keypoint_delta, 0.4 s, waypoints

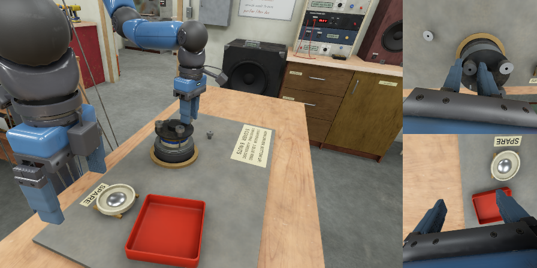R -174 258 244, 0 100 0, 18 0 98, 94. L -16 301 586, 0 100 -1, -53 -1 -85, 30. Base. Camera 1287, 4 52 85, 100 -7 0

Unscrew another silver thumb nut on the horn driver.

R500500500 L500500500515500527484500475 B500500500
